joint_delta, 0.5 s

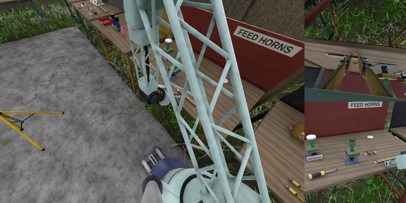R joints -53 46 138 -102 50 5, 564 288 50, 67 -36 -65, 47 88 0, 26. Torso joints 143. Camera 43 242 710, 49 25 -84, 45 -89 0

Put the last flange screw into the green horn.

R506507496492500502492
